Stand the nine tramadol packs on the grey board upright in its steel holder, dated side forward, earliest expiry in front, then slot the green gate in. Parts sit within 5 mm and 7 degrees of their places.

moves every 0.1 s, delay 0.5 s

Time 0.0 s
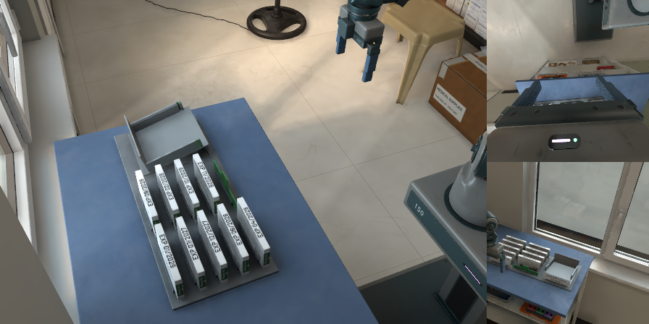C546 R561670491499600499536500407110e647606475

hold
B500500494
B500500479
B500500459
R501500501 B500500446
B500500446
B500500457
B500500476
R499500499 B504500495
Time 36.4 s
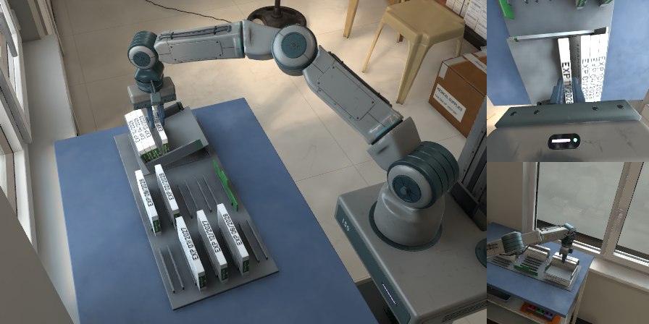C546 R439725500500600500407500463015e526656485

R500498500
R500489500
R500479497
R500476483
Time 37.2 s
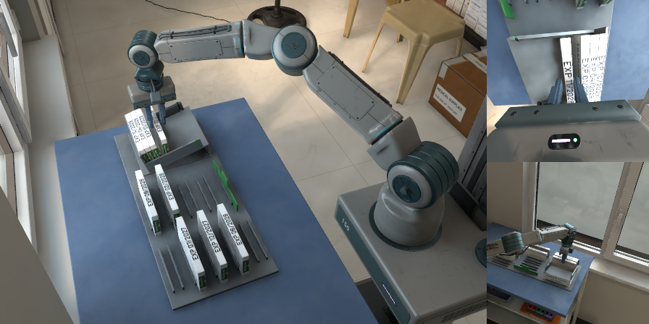C546 R439722500500600500407500463022e526655485

R499506446
R499506446
R499505447500500500500e493490480
R499506448
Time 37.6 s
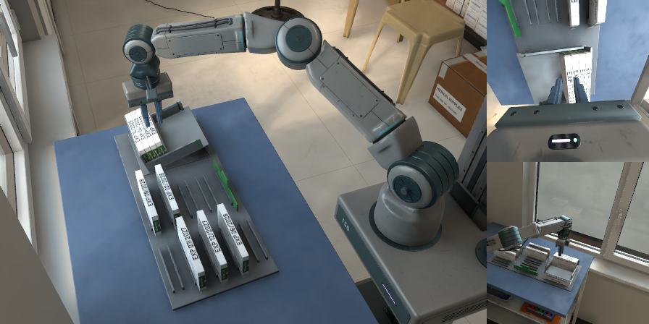C546 R439715486500600500407500463022e527648480

R500507453
R500509464
R500510476
R500507488500500500500
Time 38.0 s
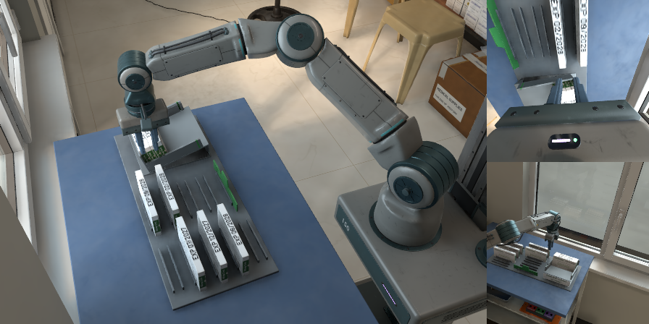C546 R439718463500600500407500463022e525643473

hold
R500500500
hold
R500501500500500500512
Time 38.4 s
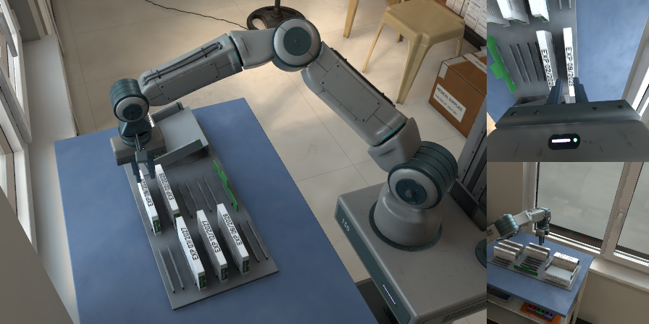C546 R438721445500600500407500463022e521643467

R500506500
R500511500
R500516500
R500517501
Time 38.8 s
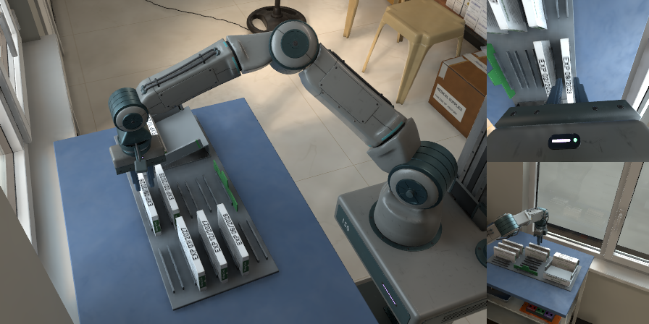C546 R438722443500600501407500463022e521643467

R500515501
R500511500
R500506500
R500502500
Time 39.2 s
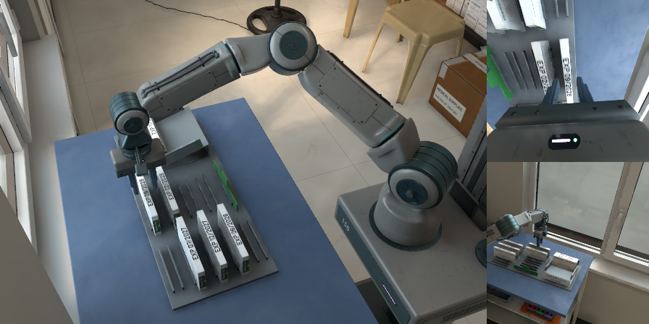C546 R439727443500600501407500463034e520644468

hold
hold
R500500500500500500477
hold
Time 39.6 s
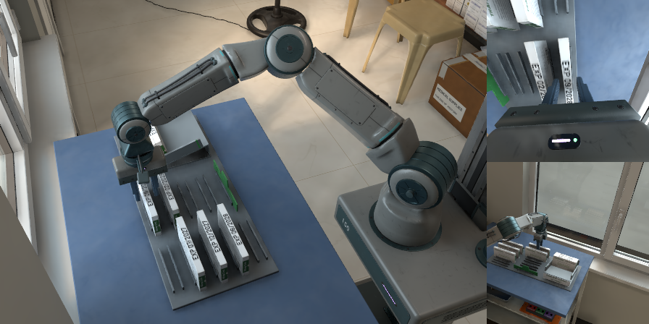C546 R438732443500600501407500463034e519646468

hold
hold
R500494500
R500483500
R500469500
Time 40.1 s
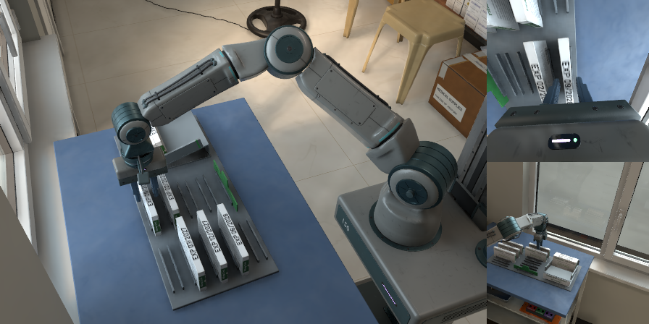C546 R438732443500600501407500463015e519647468

R501458499
R501453504
R502452512
R502461527
R503476541
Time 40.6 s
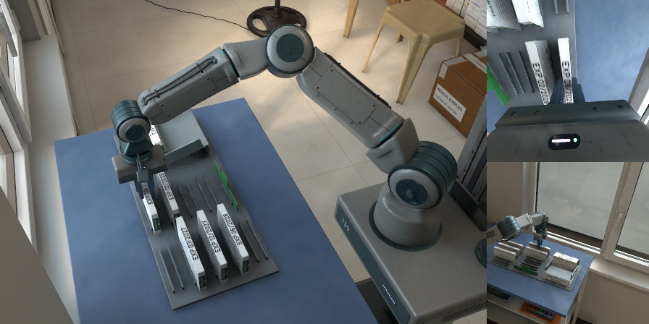C546 R438727443500600501407500463015e521644468

R504489551
R505495554
R505497553
R504498553
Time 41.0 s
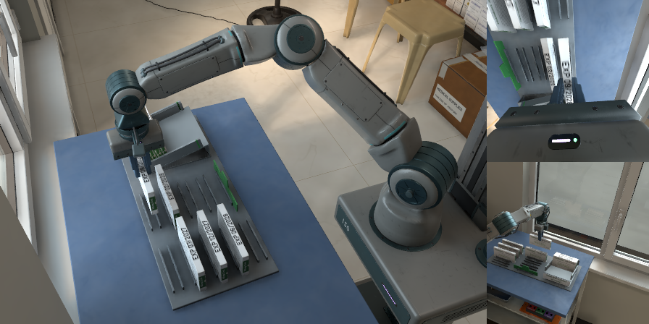C546 R439707447500600500407500463015e525638467

R504498553
R504498553
R504504549
R503515544
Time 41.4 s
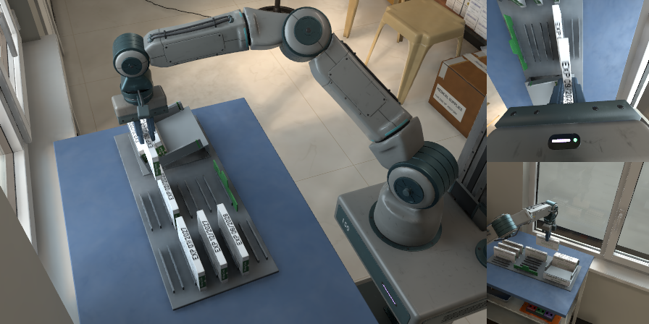C546 R440703468500600500407500463015e529640475

R502523532
R501524516e500508507
R501518504
R500508500
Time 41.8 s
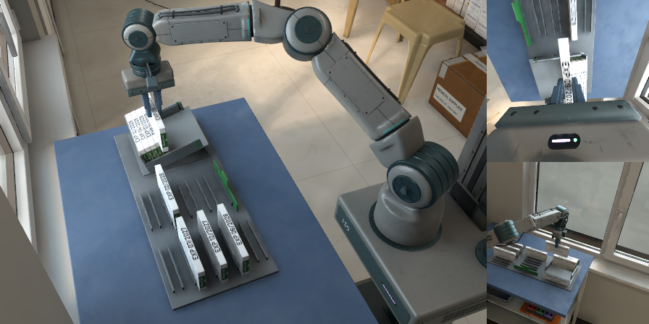C546 R442702490500600500407500463015e530645481

hold
R500500500
hold
R500504500
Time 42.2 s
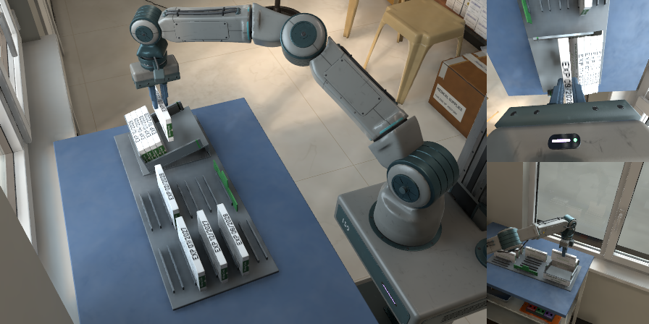C546 R443711502500600500407500463015e530649485

R499511500
R499518501
R500521501
R500519501
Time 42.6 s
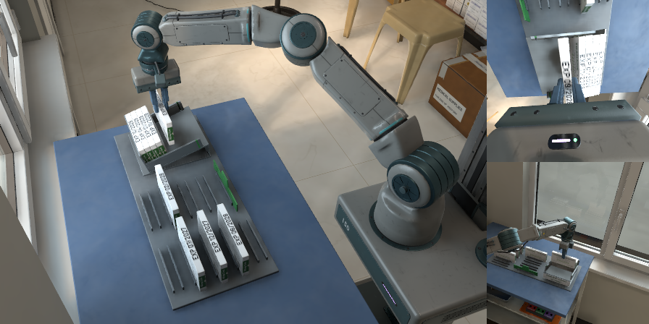C546 R443713502500600500407500463015e530650485

R499515500
R499510500
R500505500
hold
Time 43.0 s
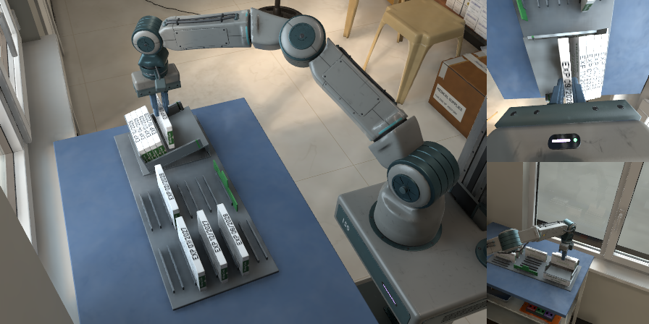C546 R443718502500600500407500463015e529652486

hold
hold
R500499500500500500510
R500499500500500500507
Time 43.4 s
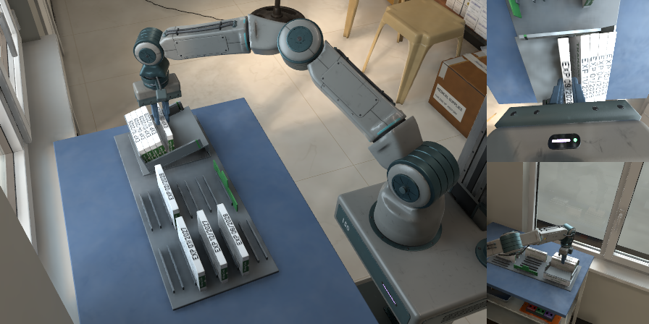C546 R442724502500600500407500463015e529654487

hold
hold
R500494499
R500483499
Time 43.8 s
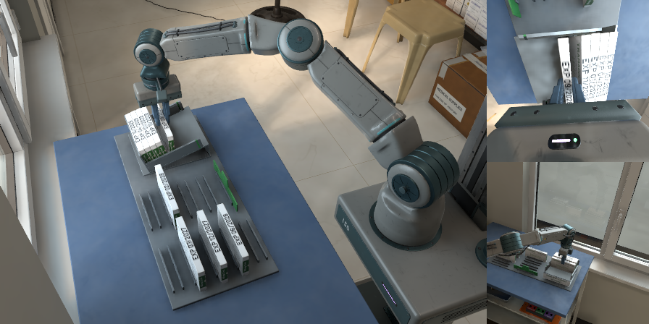C546 R442724502500600500407500463020e529654487

R501470496
R504461491
R511465480
R519480466
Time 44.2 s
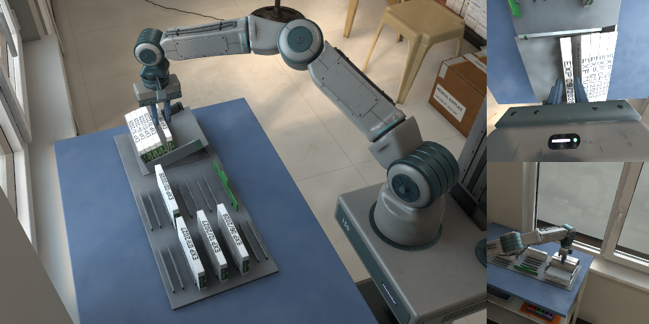C546 R442723502500600500407500463022e529654487

R525495457
R526504453
R526508452e520473490
R526508452
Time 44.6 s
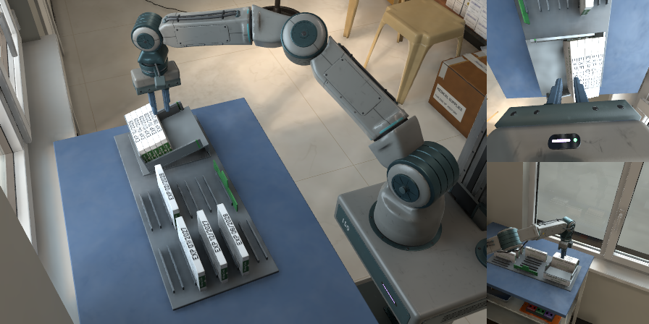C546 R444709498500600500407500463022e532646485

R527508452
R527508452
R526508452
R526508452
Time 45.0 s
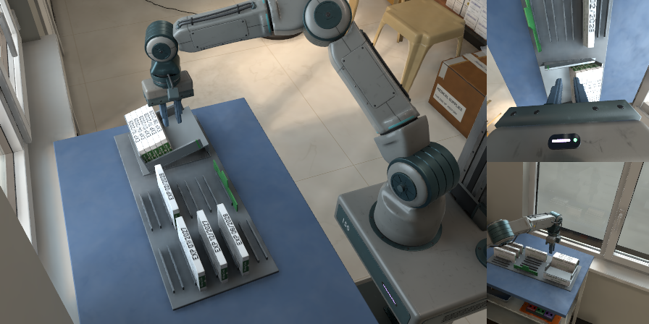C546 R455709479500600501407500463022e542634482

R526508453
R526508453
R526508453
R526507453
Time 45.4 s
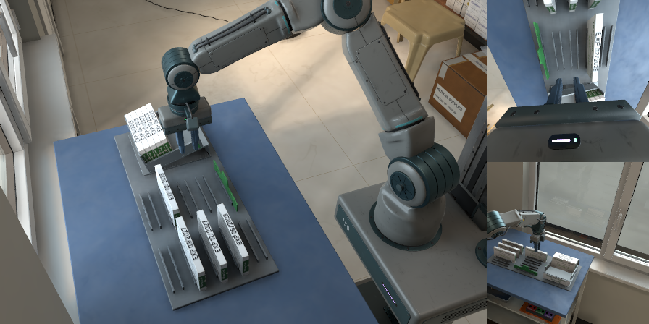C546 R466712458500600501407500463022e548625476

R525507454
R524508455
R520510462
R515511473
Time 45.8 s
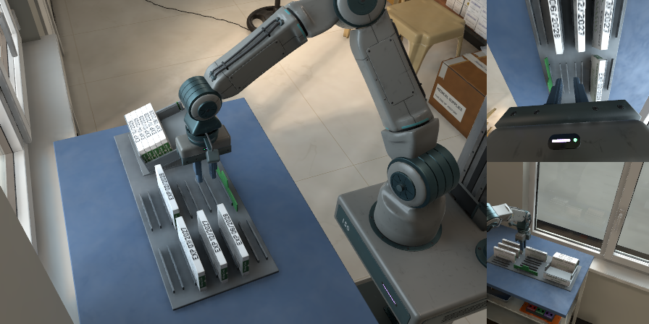C546 R477716438500600501407500463022e551618469

R509509484
R504505493
hold
hold
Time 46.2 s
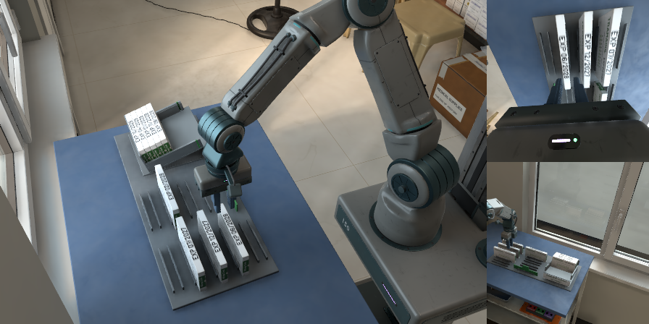C546 R488719420500600501407500462022e551614460

hold
hold
R500506500500500500512
R500512500
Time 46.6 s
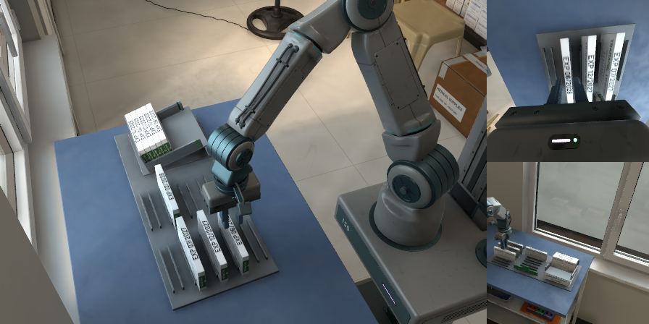C546 R490722415500600501407500462022e550614459

R500516500
R500516500
R500514500
R500511500
R500506500
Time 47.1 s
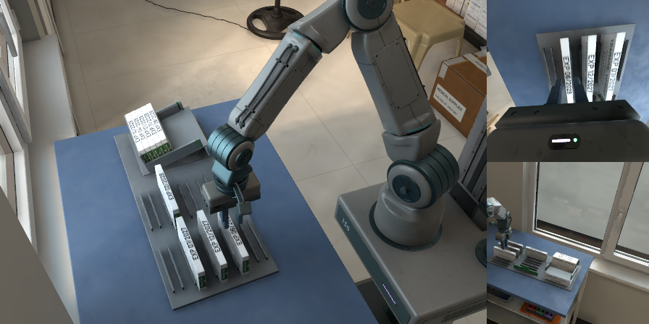C546 R490723415500600501407500463034e548615459

R500502500
hold
hold
R500500500500500500477
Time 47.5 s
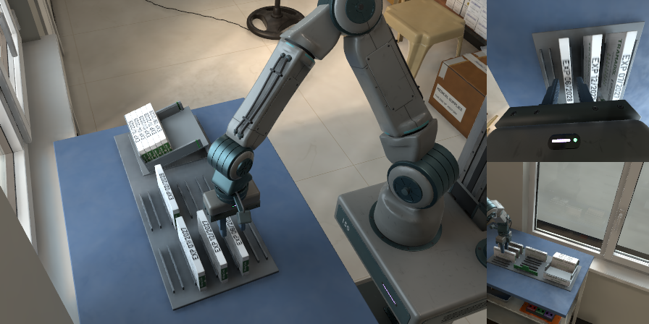C546 R490730415500600501407500462034e544617459

hold
hold
hold
R500494500
R500484500
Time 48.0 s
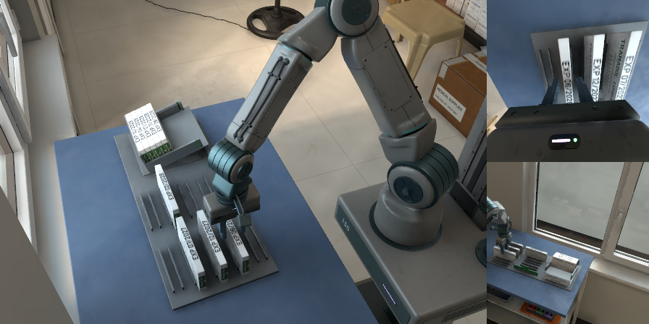C546 R490731415500600501407500462031e544617459

R498472504
R495463511
R490465523500500499500
R483476536
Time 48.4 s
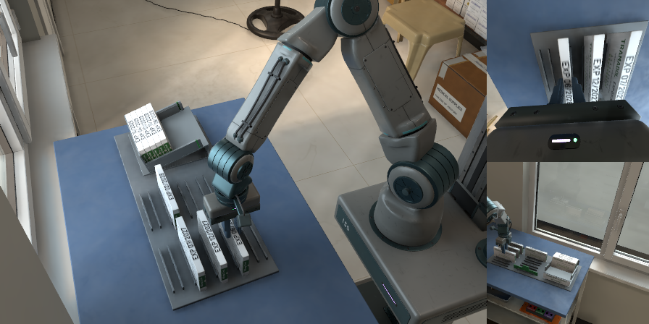C546 R490730415500600501407500462015e544617459

R478488545
R476494548
R476496548
R476496548
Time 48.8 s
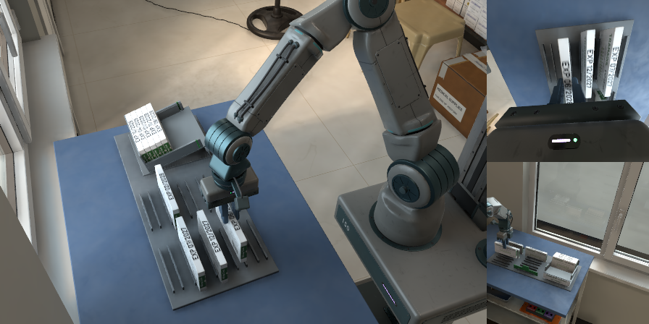C546 R488716420500600501407500462015e553613460

R476496548
R477496547
R477496547
R476496548
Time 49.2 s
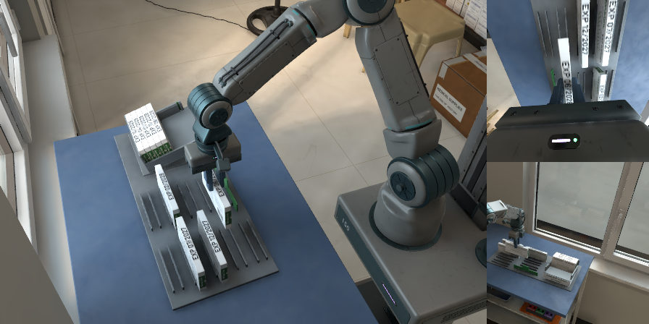C546 R478713440501600500407501462015e553618469

R476496548
R476496548
R476495548
R476495547
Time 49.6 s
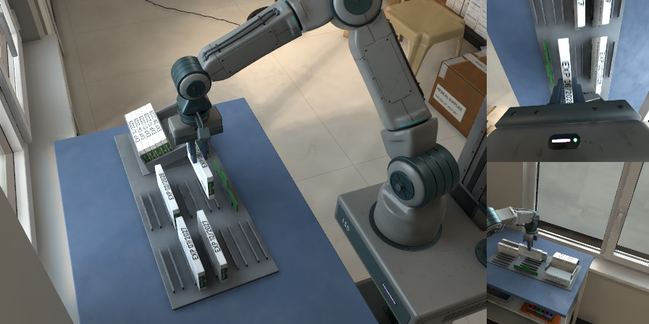C546 R468711460501600500407501462015e550625477

R477497546
R478498545
R481502538
R486508526
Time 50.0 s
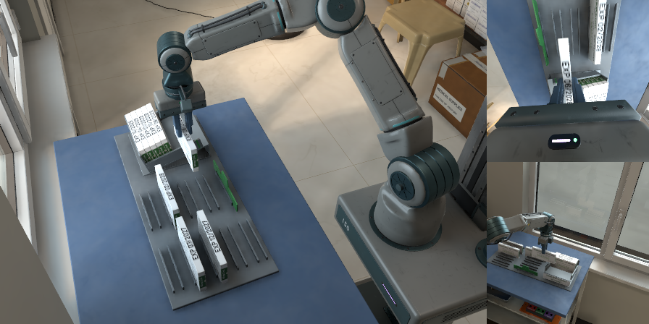C546 R458709481501600500407501463015e544634484

R492509515
hold
hold
R501499499500500501500
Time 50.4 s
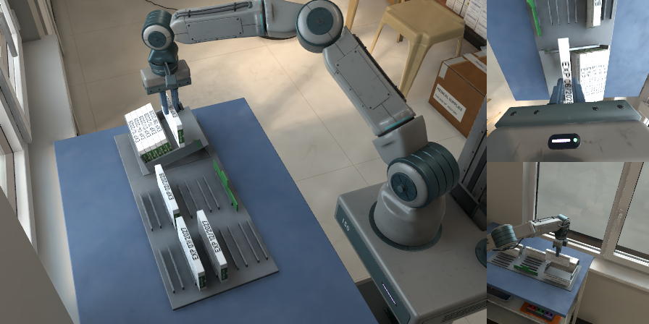C546 R448709499501600500407501463015e535645487

hold
hold
R499507500
R499515500
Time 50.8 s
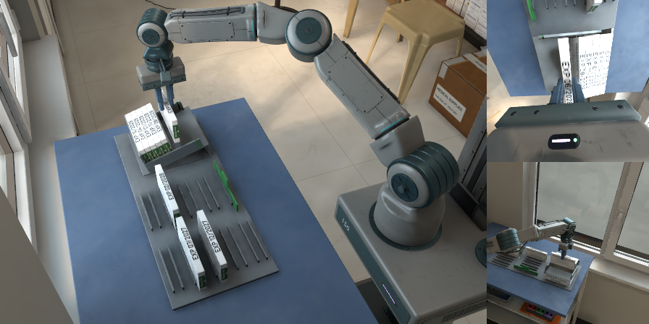C546 R446712503501600500407501463015e533648487

R499521500
R499521500
R500518500
R500513500
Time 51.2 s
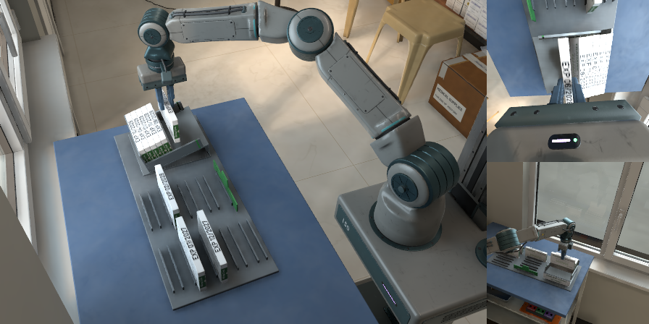C546 R446713503500600500407500463015e533648487

R500506500
hold
R499500499
hold
